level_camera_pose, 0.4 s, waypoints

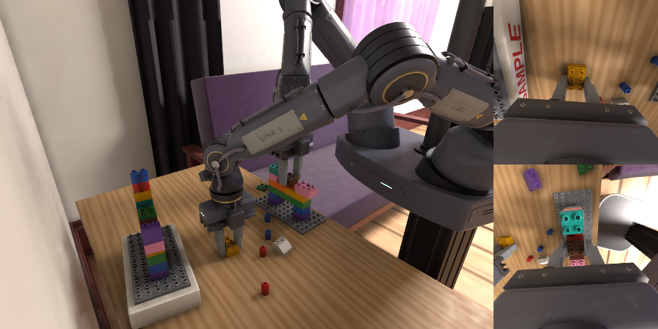R 108 348 670, 0 100 0, 79 0 62, 41. L -45 436 510, 0 100 0, 85 0 52, 31. Base. Camera 455, -1 42 91, 100 1 0
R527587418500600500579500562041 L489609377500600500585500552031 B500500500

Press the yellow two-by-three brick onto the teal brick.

R526576419500600500578500563041 L489609377500600500585500552001
